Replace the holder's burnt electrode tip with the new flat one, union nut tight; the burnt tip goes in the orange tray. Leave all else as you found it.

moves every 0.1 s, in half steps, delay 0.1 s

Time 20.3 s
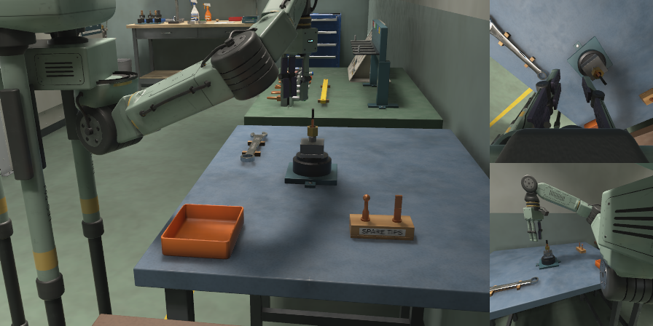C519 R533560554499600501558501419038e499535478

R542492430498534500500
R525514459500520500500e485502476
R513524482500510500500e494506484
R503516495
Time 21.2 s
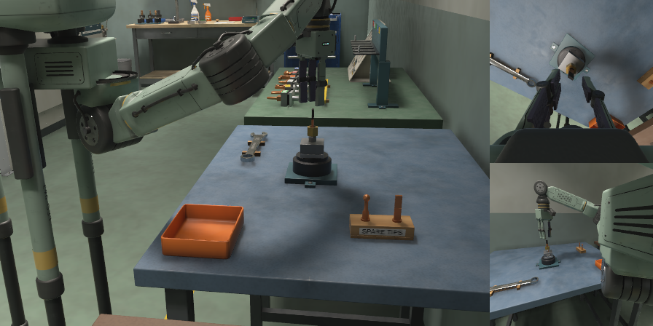C519 R539563544500600500543500410038e496536472

R500556502
R500564500
R500560500e500528484
R500554500e498522485
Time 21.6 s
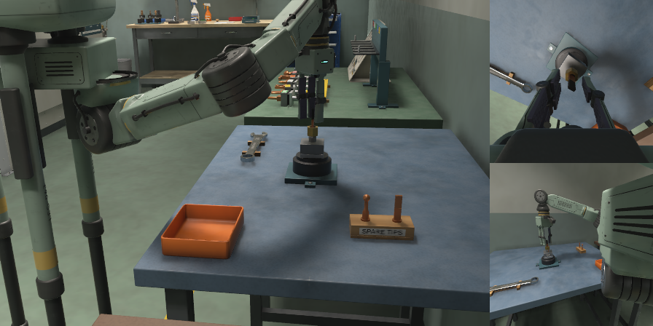C519 R539575544500600499542500409038e497542469

R500534500e494506490
R500518500e493496494
R500506500e495492497
hold
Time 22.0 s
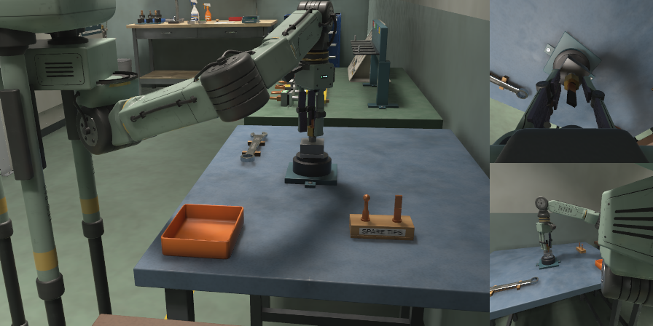C519 R539580544500600499542500409038e496542468

hold
R500500500500500500462
hold
hold
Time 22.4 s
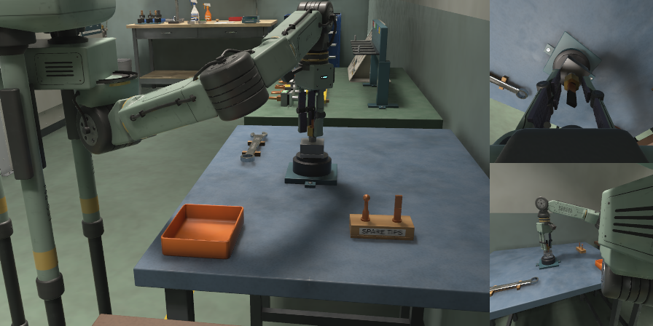C519 R539580544500600499542500409030e496542468

hold
hold
hold
hold
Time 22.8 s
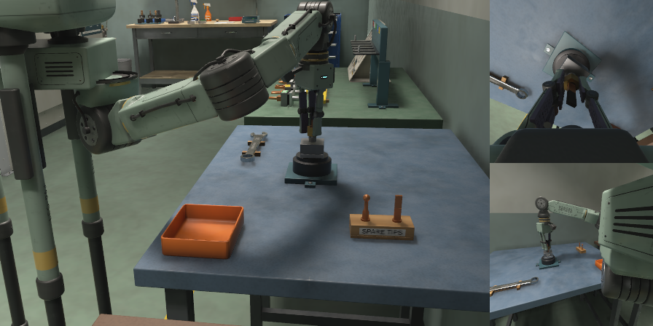C519 R539580544500600499542499409023e496542468

hold
R500500500502456500500e500506498
R500500500502414500500e497498497
R500500500500390500500e502504500
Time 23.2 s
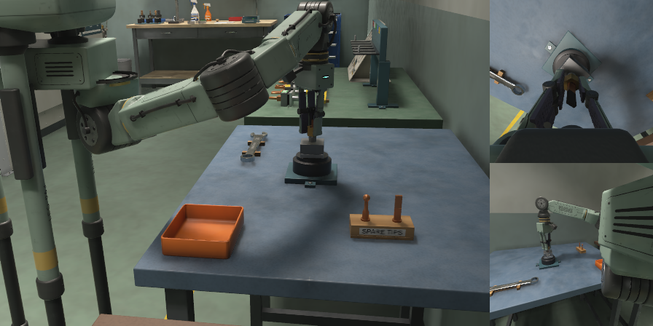C519 R539580544500600500566500425023e496542468

R500500500500390500500e498496500
R500500500502388500500e502504500
R500500500500390500500e498498500
R500500500500390500500e500500500
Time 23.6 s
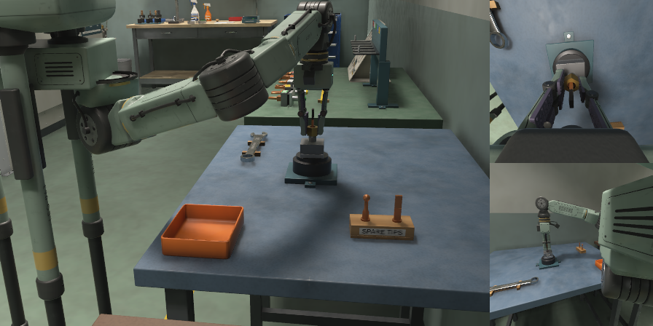C519 R539580544500600500600500493023e496542468

R500500500500388500500e502504500
R500500500500388500500e498496500
R500500500500388500500e502504500
R500500500500390500500e502502500
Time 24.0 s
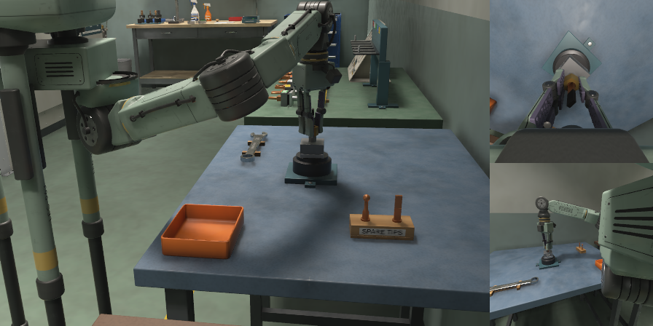C519 R539580544500600500575500566023e496542468

R500500500500388500500e502502500
R500500500500388500500e502504500
R502500500500390500500e500498502
R502500500500388500500e502504500
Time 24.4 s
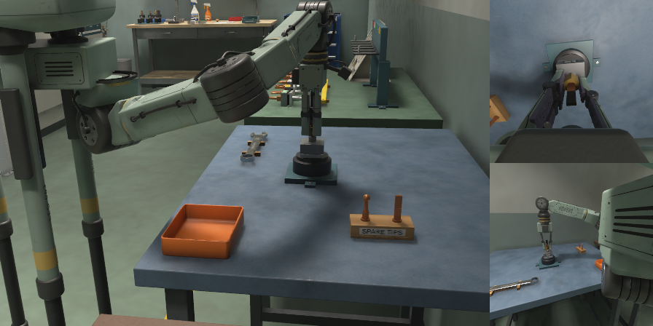C519 R539580544500600500507500600023e496543468

R502500500500388500500e496492499
R502500500500388500500e500500500
R502500500500394500500
R502500500500426500500e510520502
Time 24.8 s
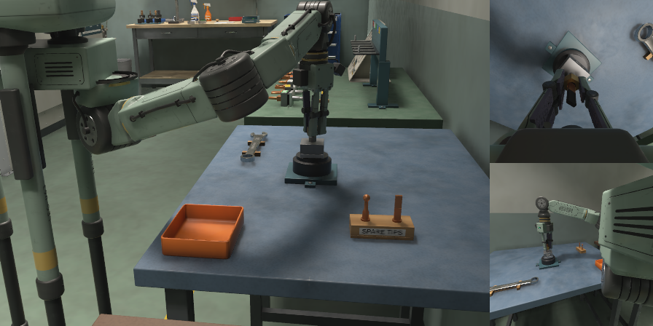C519 R539580544500600500435500576023e497544468

R500500502500460500510
R500500502500486500500
hold
hold
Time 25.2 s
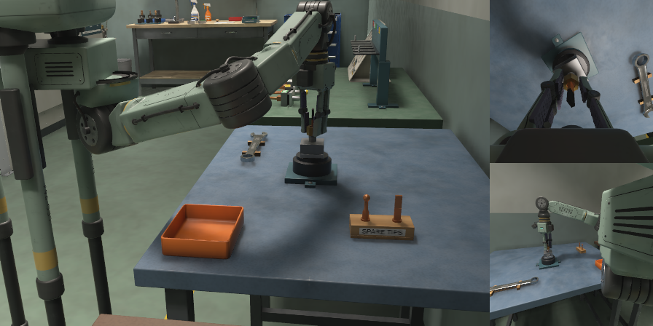C519 R539580544500600500422500563033e497545468

R500500500500508500500
R500500500500544500500e492484498
R500500500500584500500
R500498500500610500500e482462498
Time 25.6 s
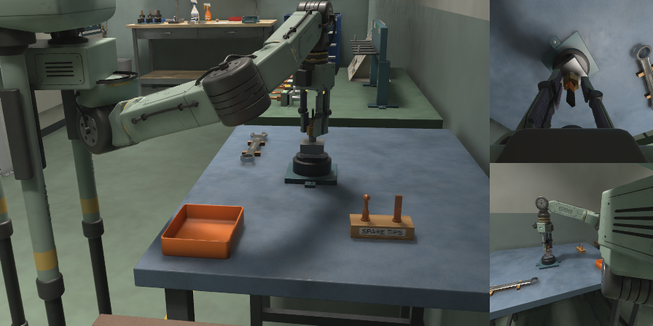C519 R539580544500600500444500583033e496543468

R500500498500612500500
R500500498500614500500e480458499
R500500500500614500500
R500498500500612500500e491482502
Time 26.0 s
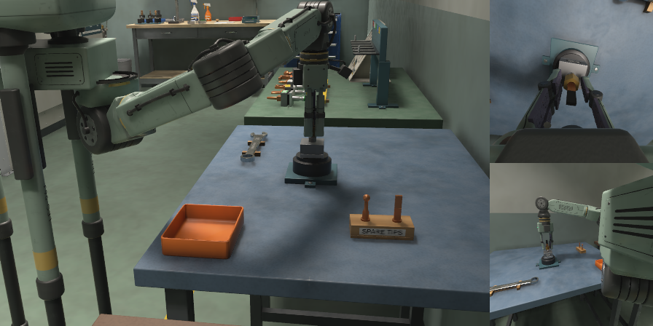C519 R539580544500600500520500598033e493535468

R500500500500614500500
R500500500500614500500e500504498
R500500500500614500500
R500500500500614500500e500500500
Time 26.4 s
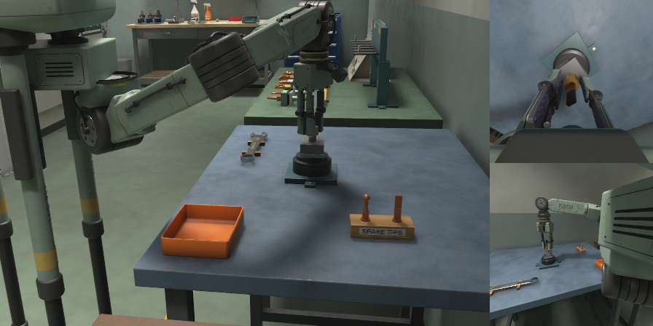C519 R539580544500600500584500554033e492534468

R500500500500612500500e498494501
R500500500500612500500e502502500
R500500500500614500500e500498500
R500500500500610500500e502502500
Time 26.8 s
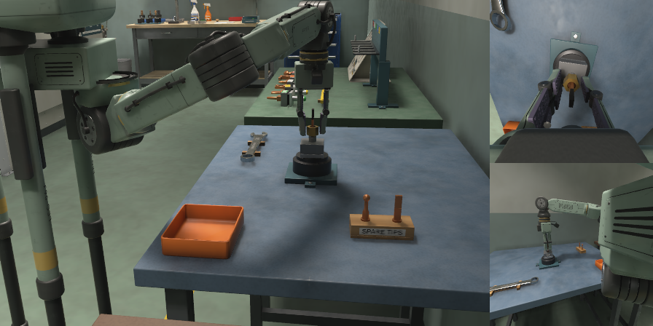C519 R539580544500600500597500477033e492534468

R500500500500610500500e500500500
R500500500500612500500e502504500
R500500500500614500500e498498500
R500500500500614500500e502502500
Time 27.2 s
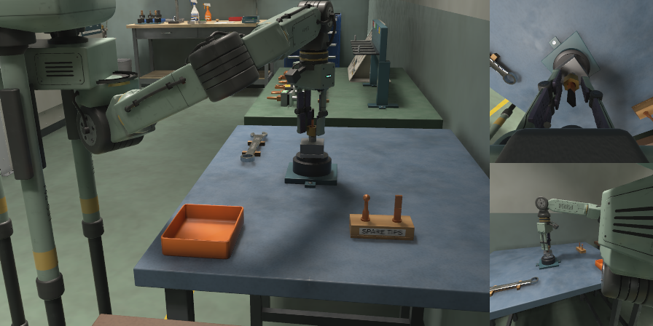C519 R539580544500600500552500415033e492534468

R500500500500612500500e500498500
R500500500500612500500e502504500
R500500500500612500500e500500500
R500500500500612500500e502504500
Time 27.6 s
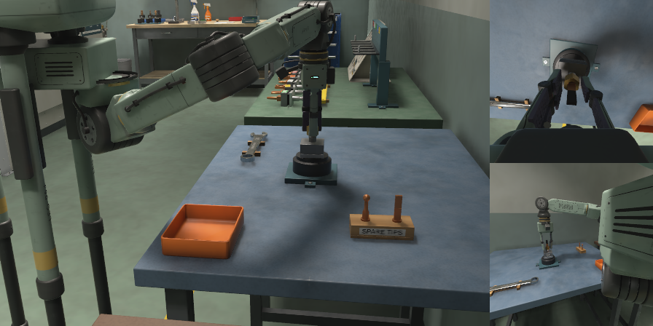C519 R539580544500600500476500403033e492534468

R500500500500614500500e500498500
R500500500500612500500e500502500
R500500500500606500500e500500500
R500500500500576500500
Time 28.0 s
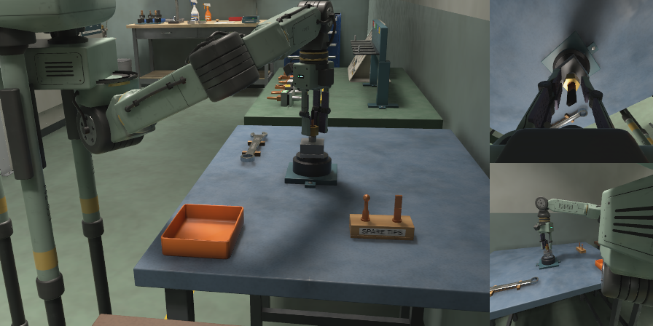C519 R539580544500600500414500449033e492534468

R500500500500540500500
hold
hold
hold
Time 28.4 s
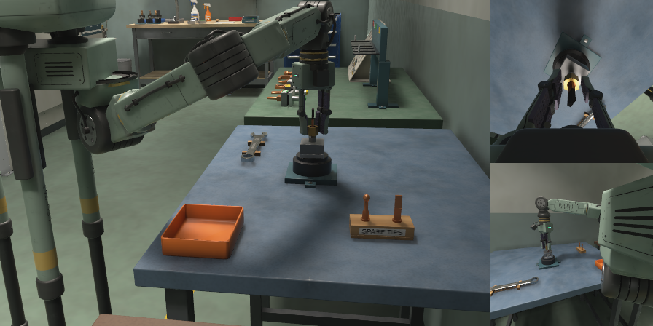C519 R539580544500600500407500464033e492533468

R500500500500500500467
hold
hold
hold
hold
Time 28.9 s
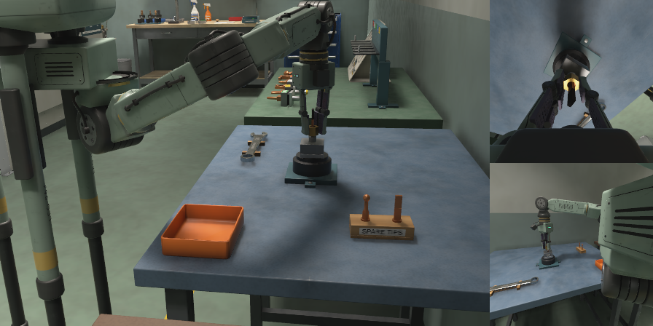C519 R539580544500600500406500465023e492533468

hold
hold
hold
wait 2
R500500500500456500500
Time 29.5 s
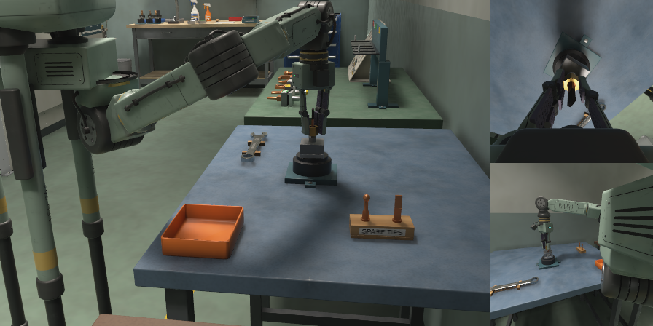C519 R539580544500600500406500465023e492533468

R500500500500412500500
R500500500500392500500e519538498
R500500500500390500500
R500500500500388500500e516534502
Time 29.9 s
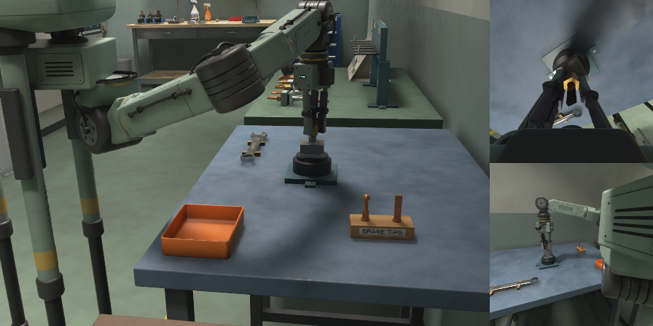C519 R539580544500600500450500413023e495541468

R500500500500388500500e504508501
R502500500500388500500e500502500
R502500500500388500500e498496500
R502500500500388500500e500500500
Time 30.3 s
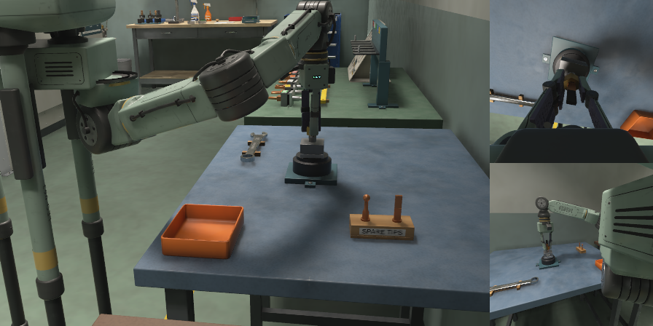C519 R539580544500600500526500403023e496542468

R502500500500388500500e502502500
R502500500500388500500e500496502
R502500500500388500500e502504500
R501500502500390500500e500496502
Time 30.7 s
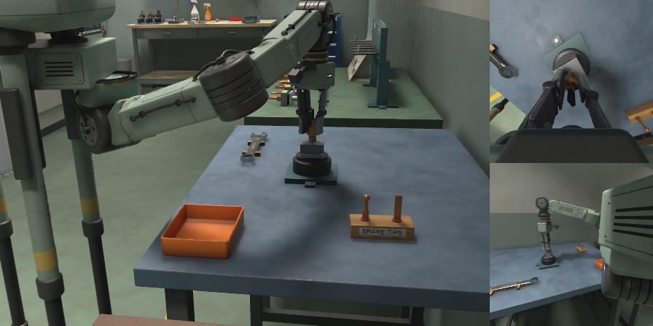C519 R539580544500600500587500450023e496542468

R501500502500388500500e502504500
R500500502500390500500e500496502
R500500502500386500500e500500500
R500500502500388500500e500500500
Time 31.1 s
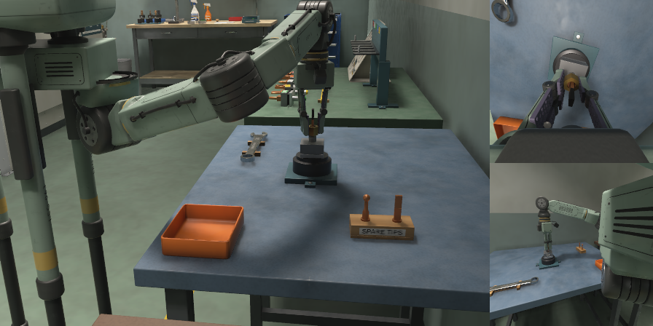C519 R539579544500600500596500526023e496542468

R500500502500388500500e500496502
R500500502500388500500e502504500
R500500502500386500500e498494500
R500500502500386500500e500500500
